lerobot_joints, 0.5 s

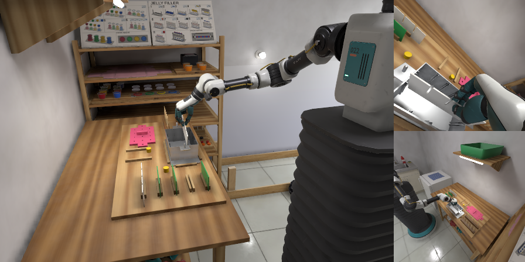R joints -6 60 89 48 -44 6, 439 -581 155, 5 -13 -99, 100 -7 6, 0, tips 16 39 124, 24 52 125, 6 52 125, -10 43 56, -21 40 52. Torso joints 455. Base. Camera 674 605 630, -22 -89 -39, -97 25 -2
{"j1.pos": -5.6, "j2.pos": 60.1, "j3.pos": 89.3, "j4.pos": 48.4, "j5.pos": -44.3, "j6.pos": 6.3, "grip.pos": 0, "thumb_x.pos": 15.6, "thumb_y.pos": 38.7, "thumb_z.pos": 124.0, "index_x.pos": 24.3, "index_y.pos": 51.6, "index_z.pos": 125.5, "middle_x.pos": 6.2, "middle_y.pos": 51.6, "middle_z.pos": 125.2, "ring_x.pos": -10.0, "ring_y.pos": 43.3, "ring_z.pos": 56.2, "little_x.pos": -21.0, "little_y.pos": 40.1, "little_z.pos": 52.4, "t1.pos": 455.0, "forward.pos": 0.0, "left.pos": 0.0, "turn_left.pos": 0.0}

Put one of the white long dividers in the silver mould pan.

{"j1.pos": -3.5, "j2.pos": 57.9, "j3.pos": 86.7, "j4.pos": 50.9, "j5.pos": -44.7, "j6.pos": -0.5, "grip.pos": 0, "thumb_x.pos": 17.3, "thumb_y.pos": 54.2, "thumb_z.pos": 118.4, "index_x.pos": 21.6, "index_y.pos": 43.5, "index_z.pos": 122.0, "middle_x.pos": 5.6, "middle_y.pos": 44.7, "middle_z.pos": 121.8, "ring_x.pos": -10.3, "ring_y.pos": 42.8, "ring_z.pos": 55.5, "little_x.pos": -20.5, "little_y.pos": 40.0, "little_z.pos": 52.7, "t1.pos": 455.0, "forward.pos": 0.1, "left.pos": -0.1, "turn_left.pos": 0.0}
